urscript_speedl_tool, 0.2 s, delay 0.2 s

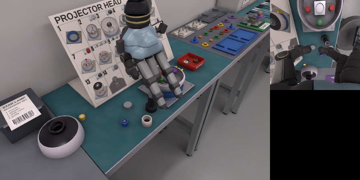R 2 348 442, 1 100 0, 62 0 -79, 20, tips 0 -23 158, 30 125 156, 0 20 160, -30 125 157. Camera 439, -3 66 75, 100 4 0

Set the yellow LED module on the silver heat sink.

speedl(in_tool([-0.211, -0.083, 0.033, 0.03, -0.01, -0.25]), a=5)
rq_move(222)
set_thumb([0.000, 0.000, 0.000])
set_index([0.000, 0.000, 0.000])
set_middle([0.000, 0.000, 0.000])
set_ring([0.000, 0.000, 0.000])
